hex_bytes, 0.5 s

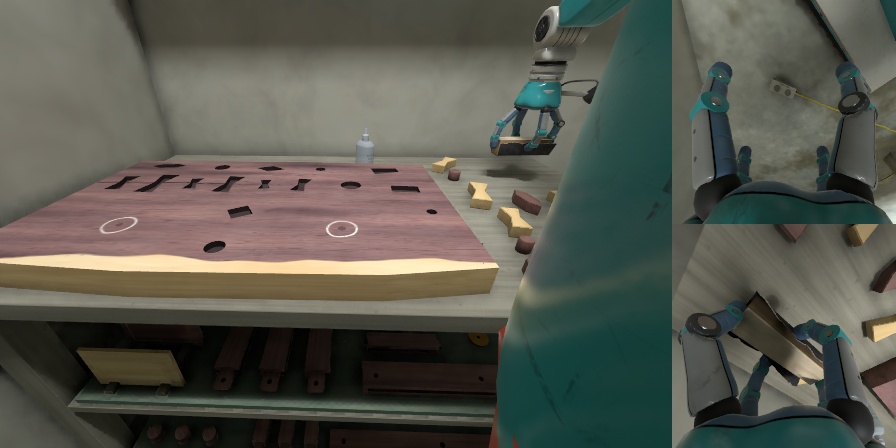R 426 156 632, 1 100 2, -100 1 3, 106, tips 0 -56 122, 22 0 122, 0 63 123, -23 0 123. L -205 661 -406, 0 100 0, 62 0 79, 126, tips 0 73 123, 73 0 123, 0 -73 123, -73 0 123. Base. Head -52 30. Camera 1039, 0 50 86, 100 0 0

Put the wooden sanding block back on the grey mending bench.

7EF7C6A99800800800464800800800800800800800800800800800800800800800800800800000800800800800800800800800800800800800800800800800800
